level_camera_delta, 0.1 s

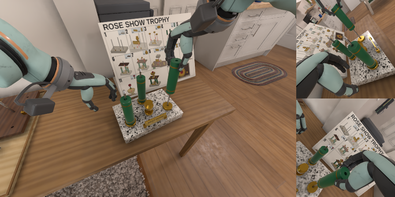R 75 152 265, 1 100 1, -46 0 89, 22, tips 14 21 104, 21 56 105, 6 55 106. L -127 239 205, 2 100 0, -66 1 -75, 41, tips 12 -12 105, 20 -66 106, 5 -66 105. Base. Head 0 21. Camera 369, 0 74 68, 100 0 0

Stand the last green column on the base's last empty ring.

R501535500500500500485t502516496i498492498m499493497 L500500500t500500500i500500500m500500500 B500500500
